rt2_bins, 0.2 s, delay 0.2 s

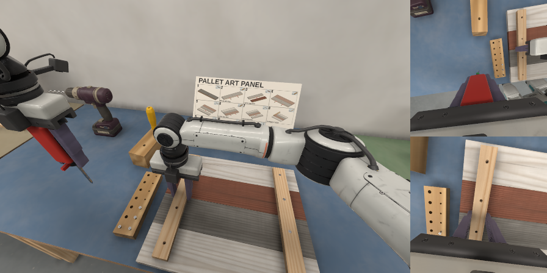R 440 75 36, 0 0 -100, -21 -98 0, 39. L 424 322 218, 1 -1 -100, -21 -98 0, 42. Base. Head 0 40. Camera 155 0 516, 77 0 -64, 0 -100 0

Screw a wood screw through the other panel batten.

0 128 128 127 128 128 128 198 128 128 128 128 128 128 191 128 128 128 128 128
